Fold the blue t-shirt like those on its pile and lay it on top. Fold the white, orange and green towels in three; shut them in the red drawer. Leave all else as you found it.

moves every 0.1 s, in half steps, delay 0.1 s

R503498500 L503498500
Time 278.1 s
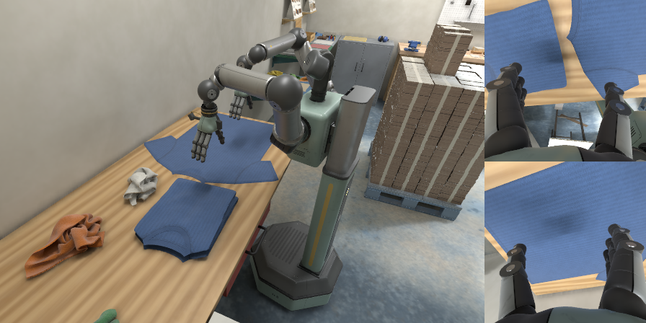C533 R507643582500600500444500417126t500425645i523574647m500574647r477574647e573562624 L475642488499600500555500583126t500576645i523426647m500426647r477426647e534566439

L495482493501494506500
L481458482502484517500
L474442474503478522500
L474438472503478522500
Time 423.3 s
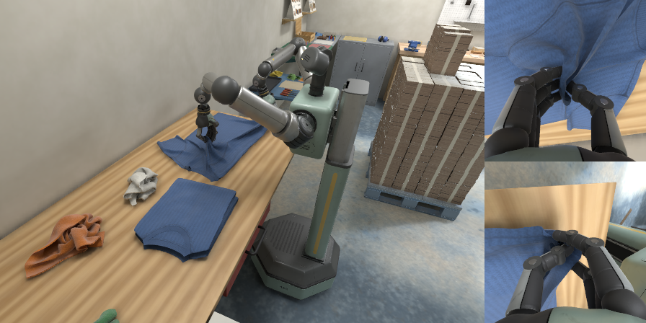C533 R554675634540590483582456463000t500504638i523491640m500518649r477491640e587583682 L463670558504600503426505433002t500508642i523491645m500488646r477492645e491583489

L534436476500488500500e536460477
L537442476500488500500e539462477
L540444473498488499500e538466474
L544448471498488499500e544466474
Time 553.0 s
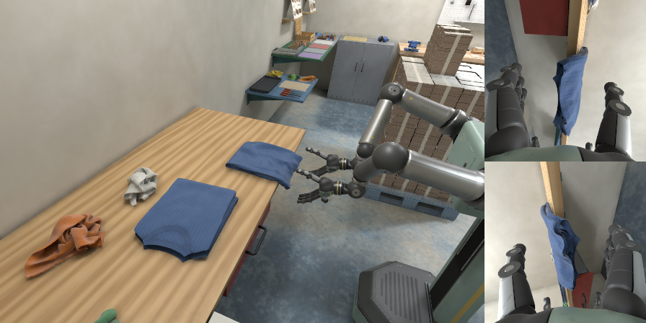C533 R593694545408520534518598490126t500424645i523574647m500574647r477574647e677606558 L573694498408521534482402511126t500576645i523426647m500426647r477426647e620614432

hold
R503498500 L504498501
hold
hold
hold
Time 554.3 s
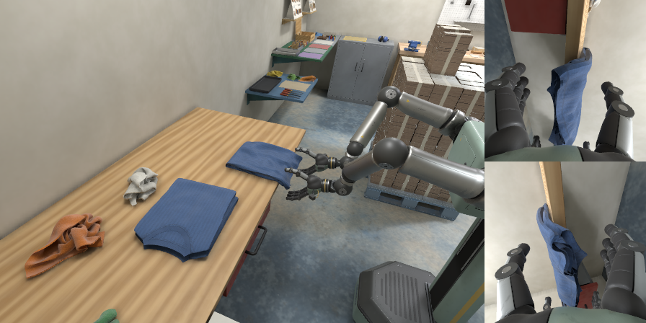C533 R580696550408520534518598490119t500431645i523568647m500568647r477568647e678611562 L560696505408521534482402510120t500570645i523432647m500433647r477432647e622611436

R479500507t500503500i500497499m500497499r500496499 L481500508t500497500i500504500m500504500r500504500e497510500
Rt500503500i500497499m500497499 Lt500496500i500503500
Rt500500501i500501500m500501500r500501500 Lt500498500i500501500m500500499r500501500
Rt500505502i500498501m500498501r500497501 L503496500t500497501i500502501m500502501r500503501
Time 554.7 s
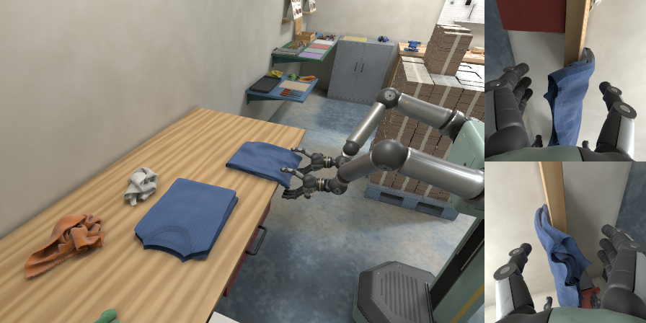C533 R576696551408520534518598490112t500434645i523563647m500564647r477563646e677612561 L557696506408521534482402510111t500566645i523437647m500437647r477437647e622613436

Rt500501500i500499500m500499500r500499500 Lt500501500i500501500m500501500r500501500
Rt500503500i500498500m500497500r500497500 Lt500499500
Rt500499499i500501500m500501500r500500499 L501498498
R503496500t500502499i500498500m500498500r500498500e503508510 L501496498t500496500i500502500m500502500r500502500e498506496
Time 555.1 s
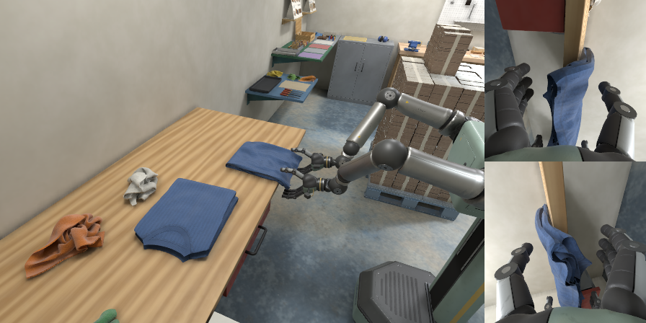C533 R576696551408520534518598490108t500436646i523563647m500562647r477561647e677612561 L557696506408521534482402510109t500565645i523438647m500438647r477438647e622613436

R503494500t500503499i500496500m500496500r500496500e506510515 Lt500496500i500505500m500504500r500505500e496508489
Ri500496499m500496499e506510512 L503496500t500496500m500504500
R501496498t500503500i500496500m500496500r500495500 L503494500t500497499i500505500m500505500r500505500e495508491
R501494498t500503500i500496500m500496500r500496500e505510509 L501494498t500497499i500504500m500504500r500504500e493508489
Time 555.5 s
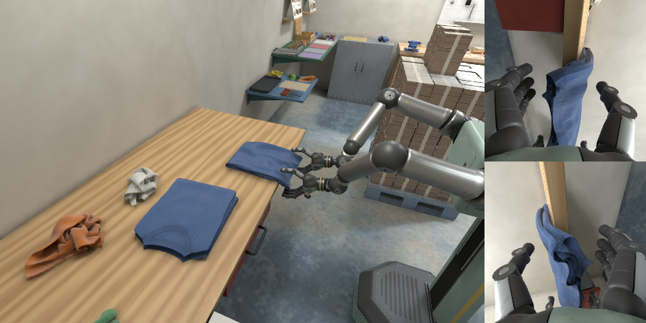C533 R576696551408521534518598490102t500439645i523559647m500559647r477558647e678614563 L557696506408521534482402511102t500561646i523442647m500442647r477442647e621613434

Ri500495500m500495500r500495500e506512512 L501494498i500505500m500505500r500505500e496506489
R501494498t500503500m500495500r500496500 Lt500497500i500504500m500504500r500504500e496506492
R501494498t500506500i500496500m500495500r500495500e504510508 L503496500t500497500i500505500m500505500r500505500
Rt500503500i500495500m500495500r500495500e506512512 L501496498t500496500i500504500m500505500r500505500e497508490
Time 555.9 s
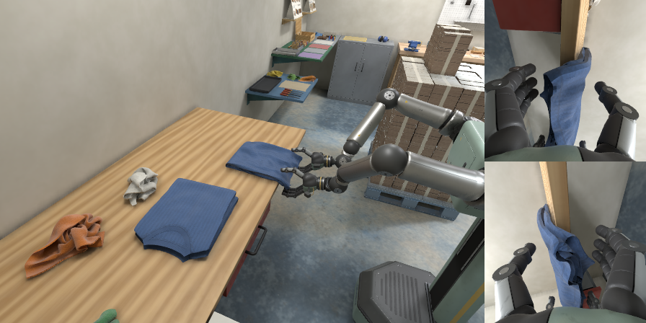C533 R576695551408520534518598490094t500442645i523554647m500554647r477553647e679615565 L557695506408521534482402510094t500558645i523447647m500447647r477447647e620614431

R502496501t500506500i500495500m500495500r500495500 L501494498t500493500i500505500m500505500r500505500e496506492
R501494498500500500500t500503500i500495500m500495500r500495500e504510508 L501494498t500495500i500505500m500505500r500505500e498502499
R501494498t500506500i500495500m500495500r500495500e506516512 Lt500494500i500505500m500505500r500505500
Rt500508500i500495500m500495500r500495500e505512509 L503496500i500505500m500505500r500505500
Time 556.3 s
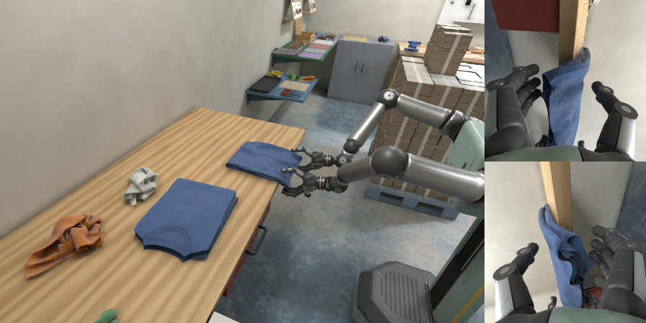C533 R576694551408521534518598490084t500446645i523549647m500548647r477547647e681616568 L557694506408521534482402510083t500553645i523453647m500453647r477453647e619615429

R502494501t500511500i500495500m500495500r500495500 L503494500t500494500i500505500m500505500r500505500
Ri500495500m500495500r500496500e505512509 L501494498t500496500i500505500m500504500r500504500
R501494498t500508500i500495500m500495500r500495500 L501494498t500494500i500505500m500505500r500505500
R503496500i500495500m500495500r500495500e504514508 Lt500496500i500504500m500505500r500505500
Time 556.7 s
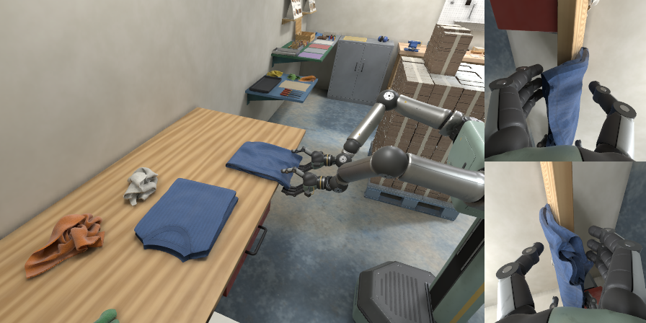C533 R576694551408521534518598490069t500456645i523543647m500543647r477542647e682618570 L557694506408521534482402510073t500548645i523458647m500458647r477458646e619615429

R501494498i500495500m500495500r500495500e505514509 L500494500t500494500i500505500m500505500r500505500
R501496498t500504500i500495500m500495500r500495500e505514509 Li500505500m500505500r500505500
R501496498t500505500i500495500m500495500r500495500 L501494498t500493500i500505500m500505500r500505500
R501494498t500505500i500495500m500495500r500495500 Lt500495500i500505500m500505500r500505500
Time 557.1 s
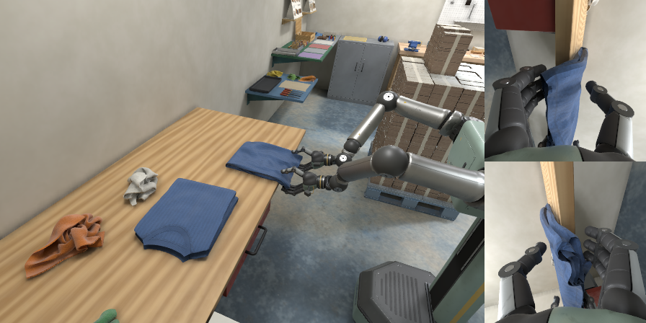C533 R576693551408521534518598490059t500460645i523538647m500537647r477537647e684620572 L556693506408521534482402510062t500543645i523463647m500463647r477463647e619614428

R501494498t500505500i500495500m500495500r500495500 L503496500t500493500i500505500m500505500r500505500
Rt500505500i500495500m500495500r500495500 L503494500i500505500m500505500r500505500
R503494500t500505500i500495500m500495500r500495500 Lt500493500i500505500m500505500r500505500
Rt500505500i500495500m500495500r500495500 L501494498t500495500i500505500m500505500r500505500
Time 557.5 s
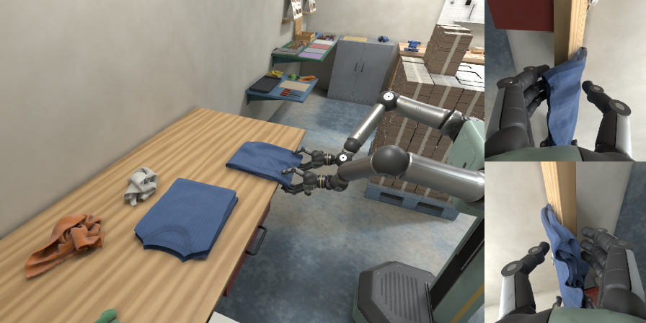C533 R576692551408521534518598490048t500466645i523532647m500532647r477531647e684620573 L557692506408521534482402510050t500536645i523469647m500469647r477468647e619614428

R501496498t500502500i500499500m500499500r500499500 Lt500495500
Rt500507498i500497499m500497499r500497499 Lt500495500
Rt500503500i500497500m500497500r500497500 Lt500496499i500502499m500502499r500502499
Rt500502500i500499500m500499500r500499500 Lt500490498i500505499m500506499r500506499
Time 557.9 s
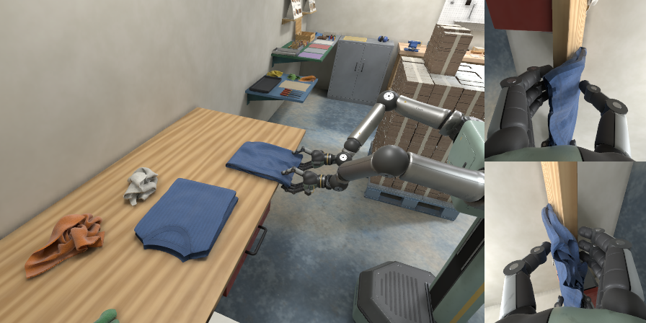C533 R576692551408521534518598490040t500470645i523529646m500528646r477528646e684620573 L557692506408521534482402510041t500531645i523473647m500473647r477472647e619614428

Rt500505499i500497500m500497500r500497500 Lt500485496i500509498m500509498r500509498
Rt500501500i500499500m500499500r500499500
Rt500501500 Lt500489497i500508499m500507499r500507499
Rt500506498i500497499m500497499r500497499 Lt500495499
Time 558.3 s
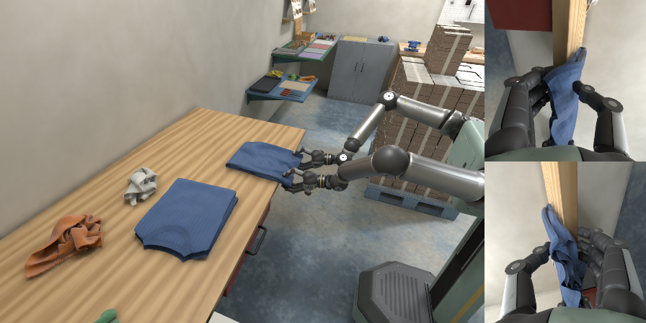C533 R576692551408521534518598490035t500473644i523527646m500526646r477526646e684620573 L557692506408521534482402510020t500518642i523480645m500481645r477480645e619614428

Rt500512497i500494499m500494499r500494499 Lt500500501i500502501m500502501r500503501
Rt500515495i500492498m500492498r500492498 Lt500502502r500501501
Rt500512497i500493499m500493499r500493499 Lt500503502
Rt500509498i500494499m500494499r500494499 Lt500503502i500499501m500499501r500499501
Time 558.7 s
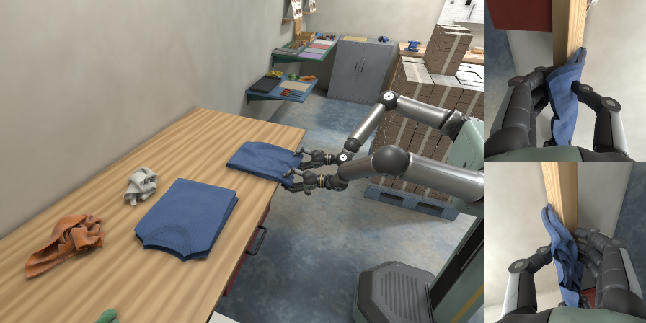C533 R576692551408521534518598490019t500484641i523521645m500520645r477520645e684620573 L557692506408521534482402510017t500517643i523483646m500483646r477482646e619614428

Rt500506499i500495500m500495500r500495500 Lt500503502i500498501m500498501
Rt500505499i500495499m500495499r500495499 Lt500501501i500500501m500500501
Ri500496500m500496500r500496500 Lt500496499i500503499m500503499r500503499
Rt500501500i500498500m500498500 Lt500494498i500504499m500504499r500504499
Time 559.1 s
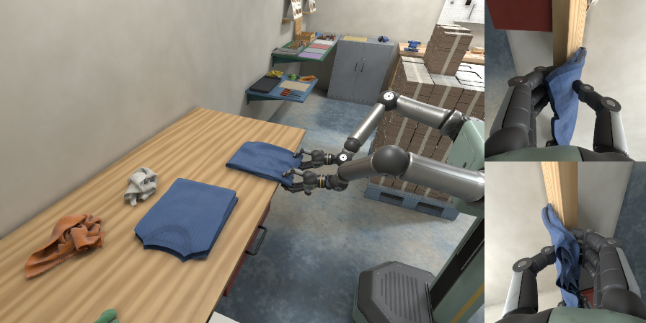C533 R576692551408521534518598490008t500489641i523515644m500515645r477515645e684620573 L557692506408521534482402510020t500520644i523482647m500482647r477481647e619614428

Rt500502500m500498500 Lt500493498i500504499m500504499r500505499
Rt500506499i500497500m500496500r500497500 Lt500490497i500505499m500505499r500506499
Rt500507498m500495499r500496499 Lt500489496i500506498m500506498r500506498
Rt500507498i500496499 Li500506498m500506498r500506498
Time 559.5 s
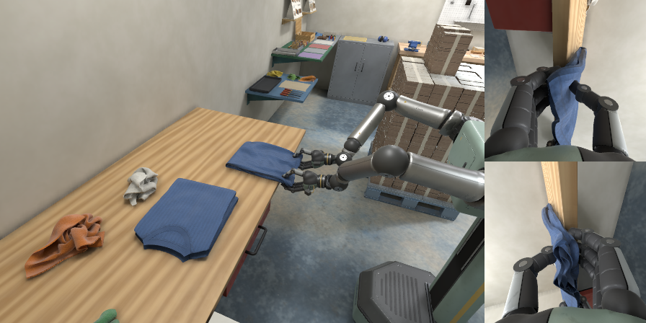C533 R576692551408521534518598490007t500489642i523513645m500514645r477513645e684620573 L557692506408521534482402510009t500513642i523487645m500487645r477487645e619614428

Rt500508497i500496499m500494498r500496499 Lt500492497i500505499m500506499r500505499
hold
Lt500492497
Rr500497499 Li500503499m500507498r500504499
Rt500508497i500497499 Lt500491497
Li500503499
hold
Rm500493499 Li500504499m500508497r500504499
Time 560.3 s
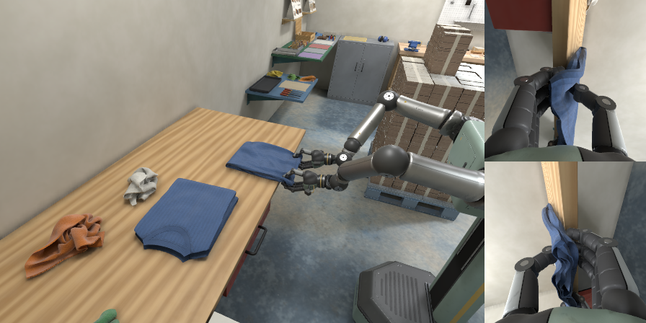C533 R576692551408521534518598490006t500490642i523510644m500513646r477510644e684620573 L557692506408521534482402510006t500511643i523492645m500487646r477491645e619614428

Lt500491496
Rm500493498r500497499
Rt500509496 Lt500490496
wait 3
R501476498 L503478500i500504499
R501456498 L503456500
R500446497498500493500i500497500 L502446501498500493500m500509497e497484465
R496446499494500488500 L498446503494500488500r500504499e493496454
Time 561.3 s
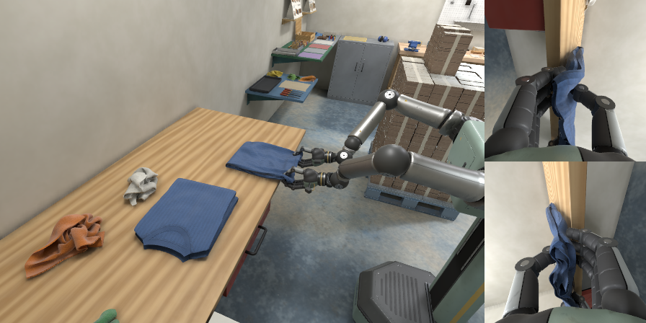C533 R576688551408521534518598490005t500490642i523510644m500513646r477510644e686618574 L557687507408521534482402511005t500510643i523493645m500487646r477492645e619611426

R488446506492500484500r500497500 L486448504492500484500
R480450509492500481500i500497499 L478452508492502481500
R474456513492502481500m500493498 L476454511494502482500t500490496
R474456513492502481500r500496499 L474454513492500484500
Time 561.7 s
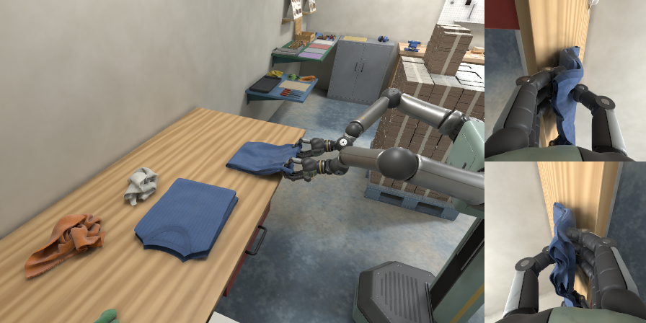C533 R573677552411533533530594485005t500490642i523510645m500513646r477510645e691619579 L554677508412534533470406516006t500510643i523493645m500487646r477492645e619608418

R474456510492500481500i500497499 L473454512491500483500r500504498
R476454511492500481500t500509497 L474454510492500481500i500504499m500510497
R476454511492502481500 L477456510492500481500
R474452510492502481500t500510496m500492497 L476454511492500481500
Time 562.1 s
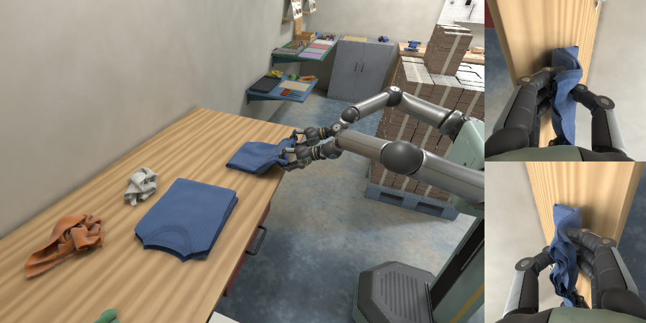C533 R567668555418548531543588479005t500490642i523509645m500513646r477509645e688616577 L548668510418547531457412521005t500510643i523493645m500487647r477492645e620604419

R476456511493500479500i500496499r500496499 L474456510492500481500t500490495i500504498r500505498
R476456511493500479500m500491497 L474456510492500481500m500511496
R474456510492500481500r500495498 L474456510492500481500
R473454512492500481500t500510496 L473454512492500478500
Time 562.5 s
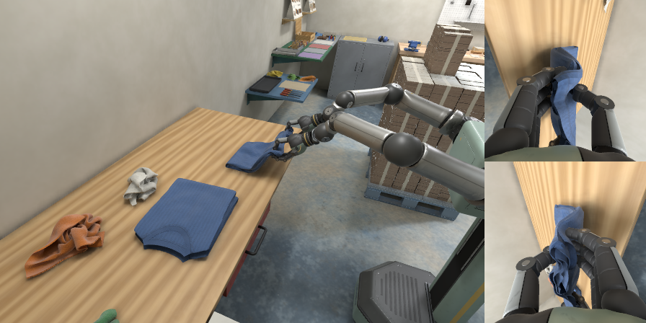C533 R561659558426561528556579474005t500491643i523509645m500513647r477509646e683610569 L542659513426561528445421526005t500509643i523493645m500487647r477492645e622600425

R474458513493500479500 L473456512492500481500
R477462510494500482500e452474403 L476462511494500482500
R486472504496502489500m500490497 L485474506496498489500t500490496
R499486502i500496498
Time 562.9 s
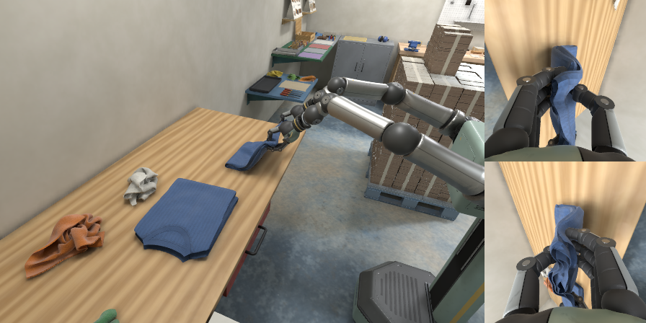C533 R555651560436573523567568470005t500491643i523509645m500514647r477509645e675604553 L536651516436573524433432531005t500509643i523494645m500486647r477492645e627599439

hold
Rt500510495i500495498
hold
hold
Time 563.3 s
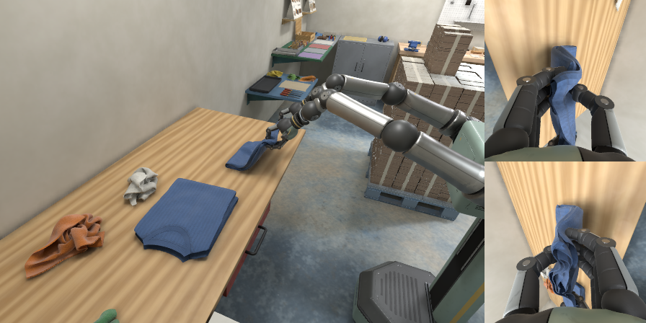C533 R554649560438574524568567469005t500491643i523509645m500514647r477509645e674603549 L535649516437574523432433531005t500509643i523494645m500486647r477492645e629599442

L504498495
R507498498
hold
hold
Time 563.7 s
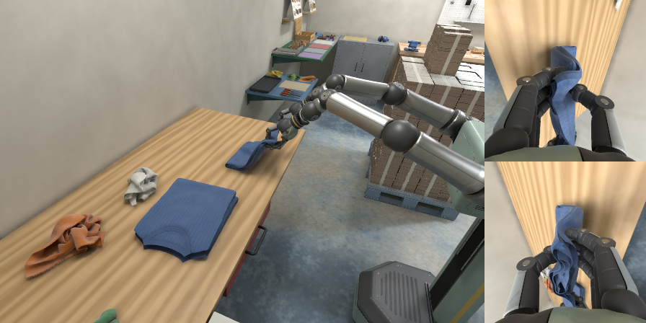C533 R555649560438574524568567469005t500491643i523509645m500514647r477509645e674603549 L535649516437574523432433531005t500509643i523494645m500486647r477492645e629599442

hold
L502496497
R504490498e495498493 L502490497e501496508
R504478498e495486493 L505478497e502484507
R506466499e495474493 L505468497e501474508
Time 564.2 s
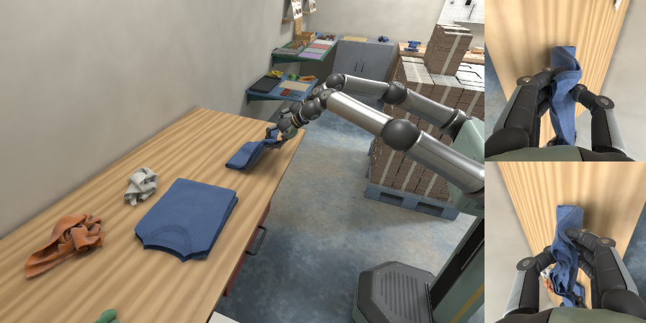C533 R555649560438574524568567469005t500491643i523509645m500514647r477509645e674602550 L535649516437574523432433531005t500509643i523494645m500486647r477492645e629598442

R506458499e496466492 L505460497e503468510
R503450500e494460488 L504450498e503466512
R504446498e494460485 L504446498e504464514
R504450498e494462488 L502452497e503464512
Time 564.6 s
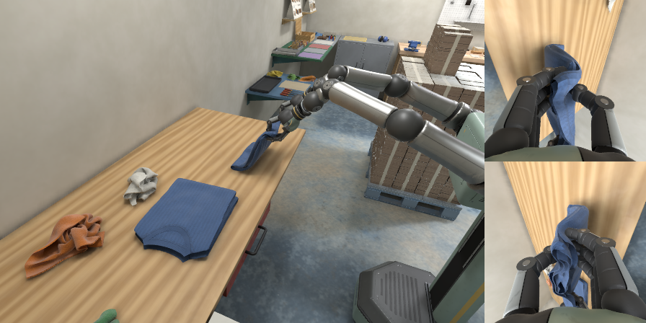C533 R555638560437574524568567469005t500491643i523509645m500514647r477509645e674594549 L535638516437574523432433531005t500509643i523494645m500486647r477492645e629590442

R504458498e493464492 L502456497e503466510
R504460498e495464493 L502458497e501466508
R504458498e495464493 L502456497e501466508
R504452498e495462491 L504452498e503464510
